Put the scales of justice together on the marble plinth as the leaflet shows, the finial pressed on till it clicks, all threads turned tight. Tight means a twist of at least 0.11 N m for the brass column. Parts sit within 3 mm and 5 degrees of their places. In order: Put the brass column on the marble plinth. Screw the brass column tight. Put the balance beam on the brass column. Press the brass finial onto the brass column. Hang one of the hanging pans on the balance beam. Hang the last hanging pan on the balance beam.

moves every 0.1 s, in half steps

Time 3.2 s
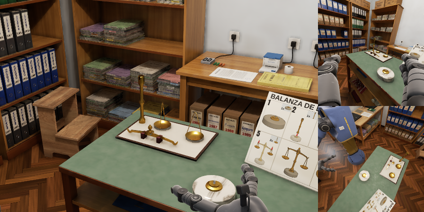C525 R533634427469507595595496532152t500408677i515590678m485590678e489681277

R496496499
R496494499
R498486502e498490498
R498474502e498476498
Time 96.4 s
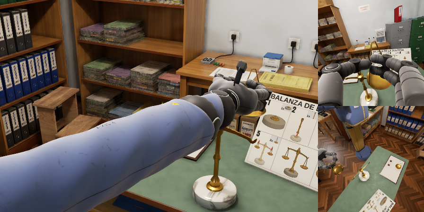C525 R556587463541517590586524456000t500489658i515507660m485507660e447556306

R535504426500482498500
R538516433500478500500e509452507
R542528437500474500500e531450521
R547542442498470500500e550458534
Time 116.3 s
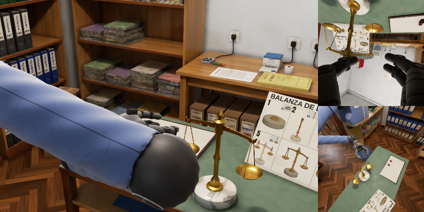C525 R504636507576530558437508578067t500455675i515544676m485544676e500585371

R476468484e488518484
R489484494t500498500e494508489
hold
hold
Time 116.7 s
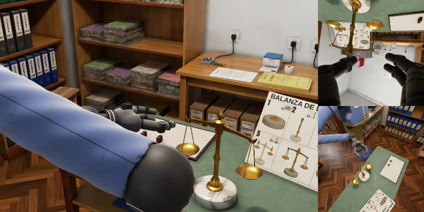C525 R501630505576530558438508578070t500453675i515546677m485546676e498588370

hold
hold
hold
hold
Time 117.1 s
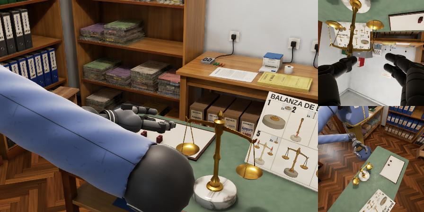C525 R501630504576529558438508578070t500453675i515546677m485546676e498588370

hold
hold
hold
hold
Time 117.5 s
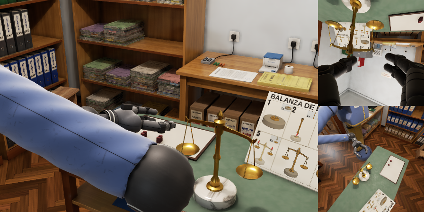C525 R501630504576529558438508578070t500453675i515546677m485546676e498588370

hold
hold
hold
hold
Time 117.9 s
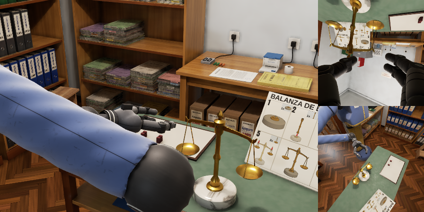C525 R501630504576529558438508578070t500453675i515546677m485546676e498588370

done
